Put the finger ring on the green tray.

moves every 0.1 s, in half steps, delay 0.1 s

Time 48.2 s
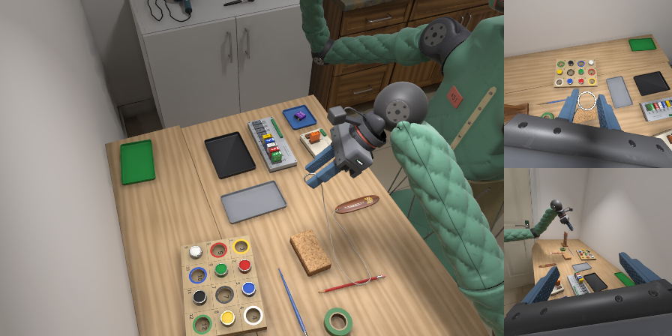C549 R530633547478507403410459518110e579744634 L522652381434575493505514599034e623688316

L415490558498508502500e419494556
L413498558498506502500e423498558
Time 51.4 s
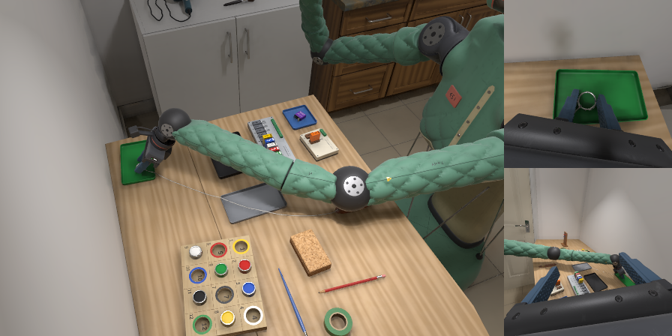C549 R530633547478507403410459518110e579743634 L410727452437578499499500600034e563701409

hold
hold
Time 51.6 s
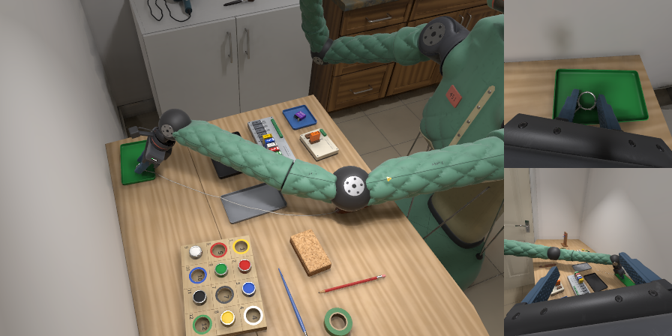C549 R530633547478507403410459518110e579743634 L410727452437578499499500600034e563701409

L504500498500500500514
hold
hold
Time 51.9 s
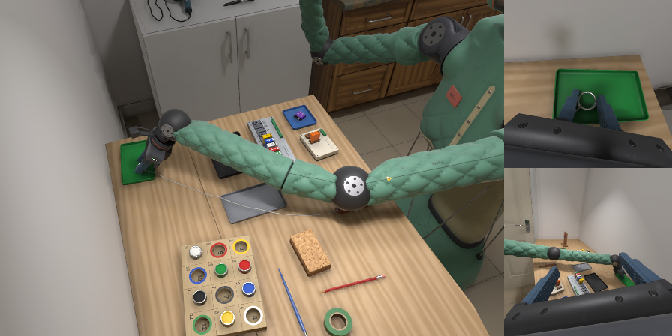C549 R530633547478507403410459518110e579743634 L410727452437577499499500600039e563701409

hold
hold
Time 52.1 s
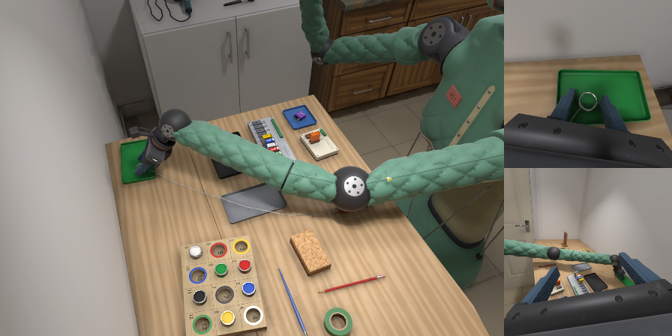C549 R530633547478507403410459518110e579743634 L410727452437577499499500600048e563701409

hold
L504490498
L504474498
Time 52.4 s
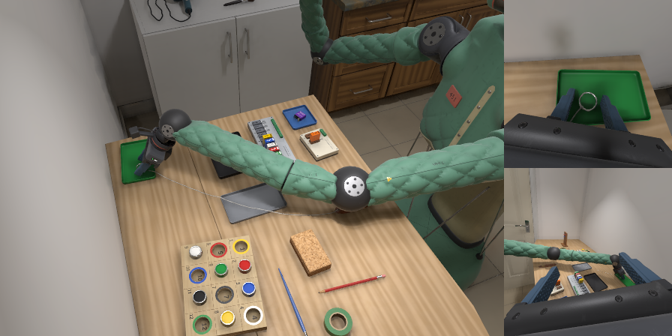C549 R530633547478507403410459518110e579743634 L410727452437578499499500600048e563701409

L510450500
L518434500
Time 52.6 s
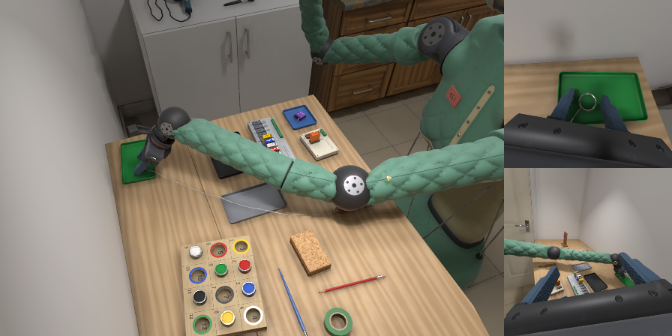C549 R529633547478507403410459518110e578743634 L410722452437578499499500600048e563699408

L526426499500500500532
L534424499
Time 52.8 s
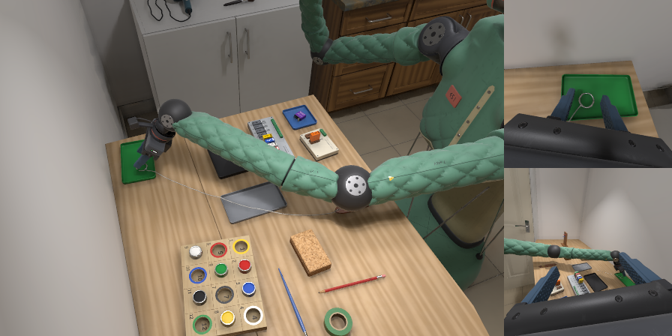C549 R530633547478507403410459518110e578743634 L413714452437578499499500600048e563696405

L538430499
L538438499
